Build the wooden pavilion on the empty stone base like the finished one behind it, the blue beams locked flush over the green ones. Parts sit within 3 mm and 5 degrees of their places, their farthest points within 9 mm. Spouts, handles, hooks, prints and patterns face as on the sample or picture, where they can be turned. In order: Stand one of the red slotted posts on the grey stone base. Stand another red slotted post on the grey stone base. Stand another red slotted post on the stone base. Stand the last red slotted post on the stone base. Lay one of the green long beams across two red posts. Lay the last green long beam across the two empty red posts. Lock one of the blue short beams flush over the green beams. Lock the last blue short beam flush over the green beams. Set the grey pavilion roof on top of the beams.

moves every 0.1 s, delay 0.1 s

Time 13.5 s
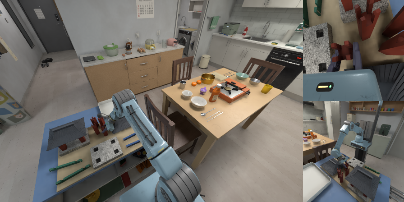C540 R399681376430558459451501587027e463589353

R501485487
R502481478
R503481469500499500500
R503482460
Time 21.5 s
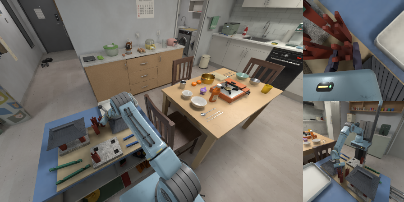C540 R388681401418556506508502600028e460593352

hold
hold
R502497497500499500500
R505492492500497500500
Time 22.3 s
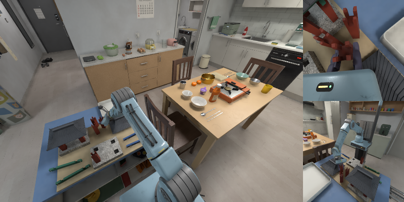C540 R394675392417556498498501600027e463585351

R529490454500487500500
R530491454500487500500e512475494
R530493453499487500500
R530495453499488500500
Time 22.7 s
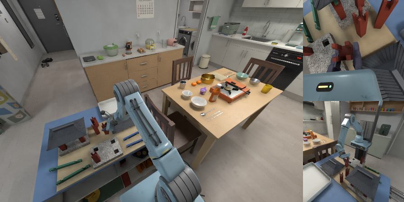C540 R407671372419556483479501598027e469573349

R531496454500488500500
R531497453500487500500
R529498455500488499500
R528500458500489499500
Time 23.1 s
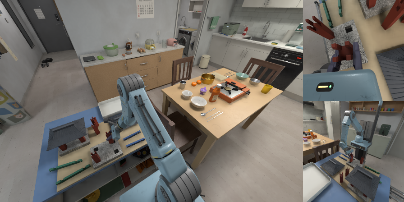C540 R420670352423556469462500593027e475565348

R523502465499490500500
R517505476499492500500
R511507486500495500500
R504506494500497500500
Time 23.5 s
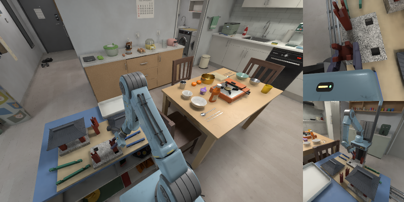C540 R429671339428556459451501587027e478563347

R501504498
hold
hold
hold
hold
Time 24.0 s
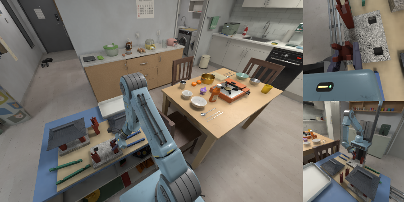C540 R430672338429556458449501586027e478564349

hold
R500501501
R499503501
R499505501
R500506501
R500505501
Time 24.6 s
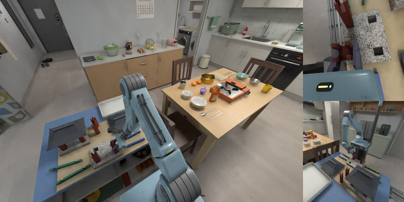C540 R430674339429556458449501586027e477566349

R500505500
R500505499
R500505500
R500505500
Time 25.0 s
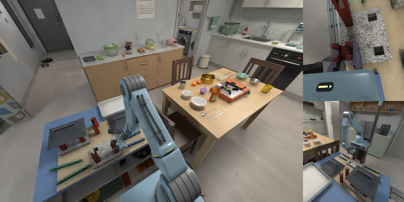C540 R430676339429556458449500586027e477568350

R500505500
R500504500
hold
hold
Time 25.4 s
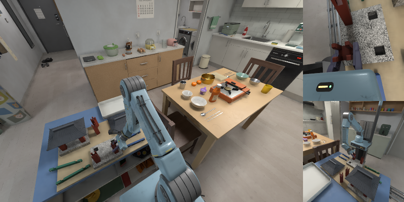C540 R430678339429556458449501586027e476570351

hold
R500500500500500500516
hold
hold
hold
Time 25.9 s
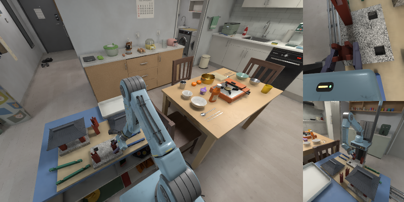C540 R430678339429556458449501586043e476570351

R499498500
R497493502
R493485501
R489477498
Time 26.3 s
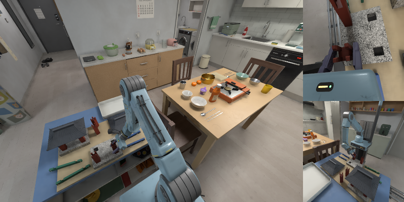C540 R429676339429556458449501586044e476569351

R483474500500498500500
R475475510500496500500
R468480520500495500500
R466487528500495500500
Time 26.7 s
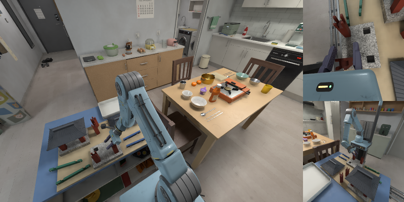C540 R421666340430556455447501585044e475561344

R467494533500494500500
R468499536500494500500
R469502536501494500500
R469503537501494500500
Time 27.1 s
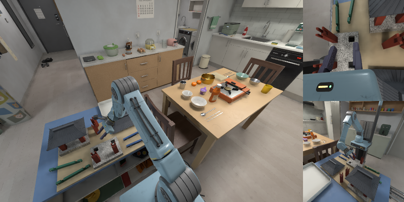C540 R407663354435556449439501579044e469567345

R469504536500495500500
R470504533500496501500
R472503531500496501500
R475504528500497501500
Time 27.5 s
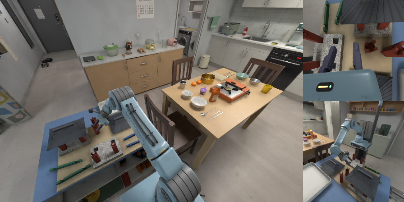C540 R392664371440557443432501573044e463583350

R478504523500498501500
R483503516
R489502510
R495500505
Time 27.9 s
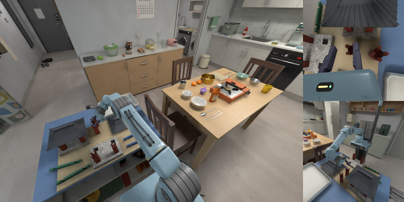C540 R383666380442556441430501571044e459600353

hold
R500500500
hold
hold
R498508498500500499497
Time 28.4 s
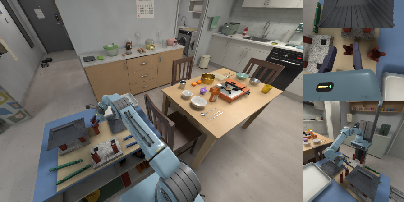C540 R382666381441556442430501571044e459602354

R497518496
R496527495
R497529495
R499526495
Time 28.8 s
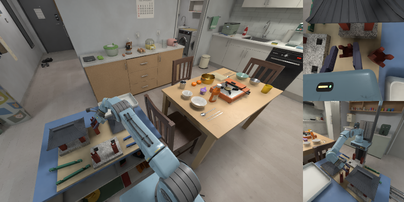C540 R381673380442557442430501571041e457607354

R500519497501500500500
R501510498
hold
hold
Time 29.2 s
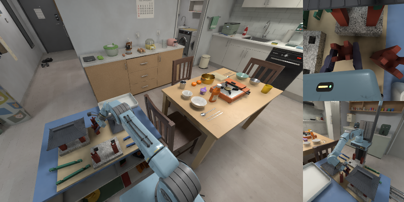C540 R381682378442557442430501571041e457612354

hold
hold
R500500500500500500460
hold
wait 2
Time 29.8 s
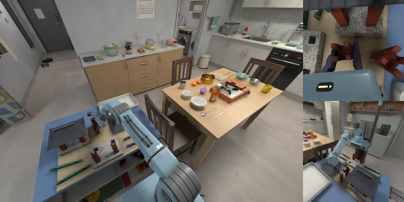C540 R381682378442557442430501571032e457612354

hold
hold
R501497499500501500500
R504492495500502500500
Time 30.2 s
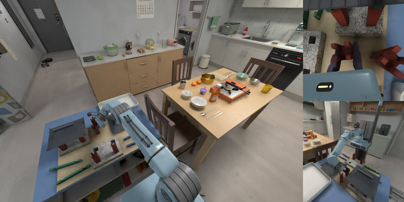C540 R381682378442557442430501571027e456612354

R506487489500504500500
R509485482500505500500
R512485473500506500500e503453489
R514486466500506500500
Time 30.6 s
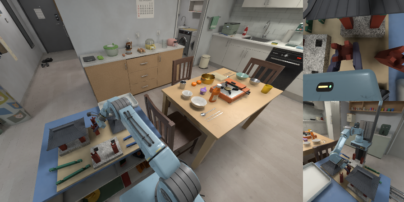C540 R384677373438557445434501575027e458599352

R514488461500506500500
R514490459500505499500
R513493460499505499500
R511496462499505500500
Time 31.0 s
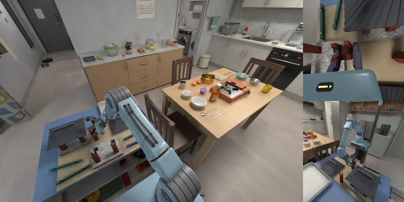C540 R389672359434557451441500581027e460579346

R508500469500505500500
R504503478500504500500
R501505486500503499500
R500505494
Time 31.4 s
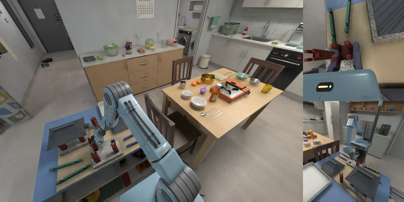C540 R394671343430557457448501585027e462571342

R500504498
hold
hold
hold
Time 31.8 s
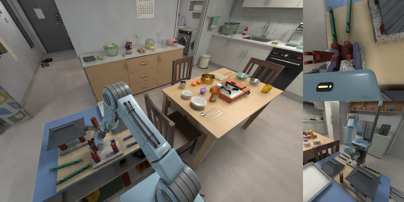C540 R394673341430557458449501586027e461572342

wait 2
R499501500500501501500
R499503500
R500505500
R500505501
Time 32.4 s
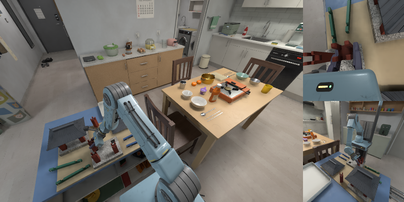C540 R393673341429557458450501586027e461572342

R500505501
R500505500
R500506500
R499506500
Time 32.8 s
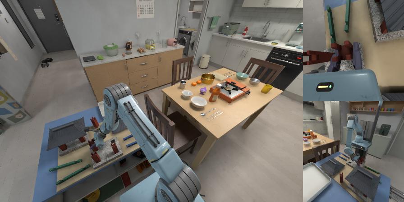C540 R393675342429557458450501586027e461574343

R500505500
R500505500
R500504500
R500502500
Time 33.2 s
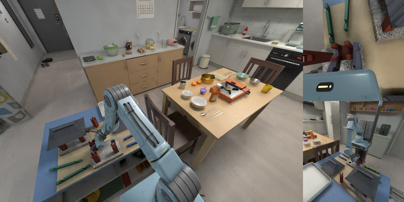C540 R393678341429557458450501586027e460576344

hold
hold
R500501500500500500516
hold
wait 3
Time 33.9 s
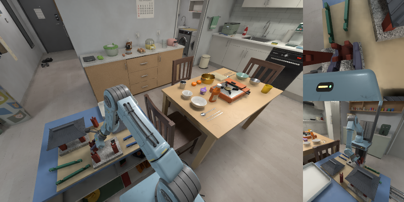C540 R393678341429557458450501586027e460576344

hold
hold
hold
R499496501
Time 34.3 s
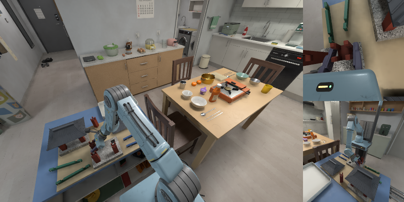C540 R393679341429557458450501586044e460577344

R498489503
R499480505500501500500
R501470506500502500500
R500465512500504500500
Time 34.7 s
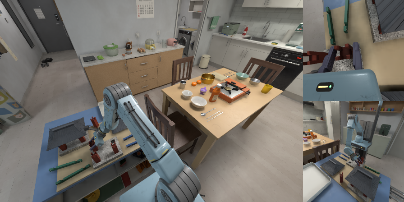C540 R393672343429557459451501587044e461573342

R497467523500508501500
R492478536500513501500
R488492547500516501500
R486503552500517501500
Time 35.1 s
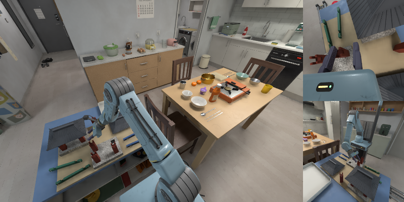C540 R390660355423556470464500593044e465565340

R485509554500518500500
R485510553500519500500
R484509554500519501500
R485507551500518501500
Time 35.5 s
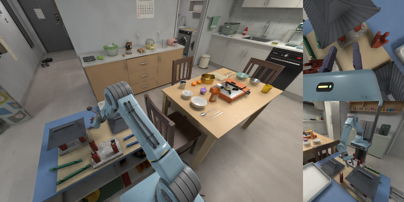C540 R384663379417556492491501600044e462572343

R487506546500516501500
R489504536500513501500
R492503526500509500500
R495502516500506500500
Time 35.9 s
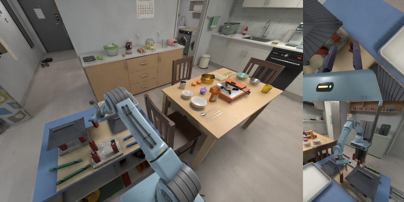C540 R378665397417555509512502599044e459582346

R498501506
hold
hold
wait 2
R498508500501500500497
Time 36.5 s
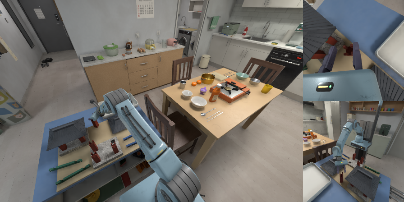C540 R377666400417555512516502599044e458584346

R496518500
R494527500
R493530499
R495526498e491522501
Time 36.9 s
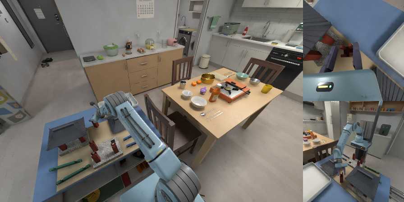C540 R376673400417555513516501599041e456590348

R498519498
R500509498
R500503500
hold
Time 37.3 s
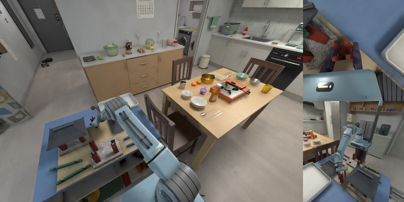C540 R374681399417555513516501599041e454597348

hold
hold
R500500500500500500460
hold
hold
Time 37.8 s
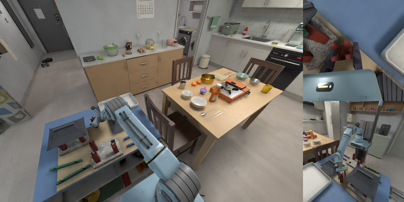C540 R374681399417555513516501599040e454597348

hold
hold
hold
R501499499
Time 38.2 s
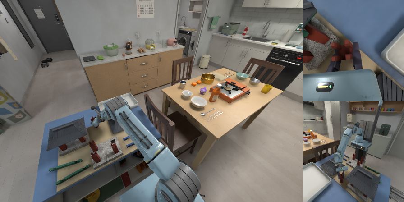C540 R374682399417555513516501599028e454597348

R504494495500497500500
R509489490500494500500
R517486483500491500500
R525486476499488500500
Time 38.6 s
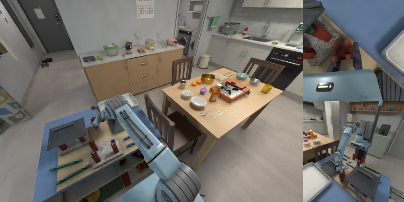C540 R376679397417555509512501599027e455594348

R532487469499485500500
R537488464500483500500
R538491463500482500500
R539493463499482500500
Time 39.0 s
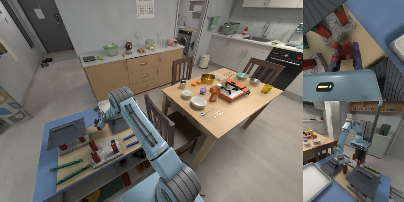C540 R390673384417555492491500600027e463581349

R540494462499482500500
R540495462500482500500
R536497465500483500500
R533499469499486500500
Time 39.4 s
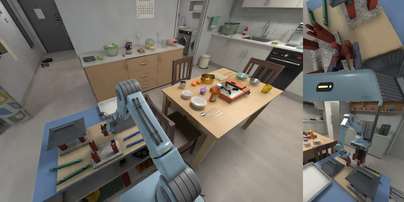C540 R405671370421555473468500595027e472573351

R526502476499489500500
R517505484500493500500
R509507491
R503506497500499499500
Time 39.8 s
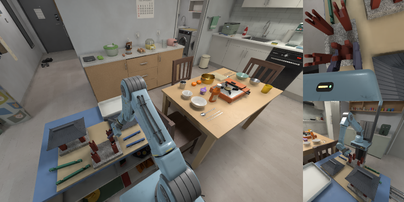C540 R418671357427554458450500587027e477570352

hold
hold
hold
hold
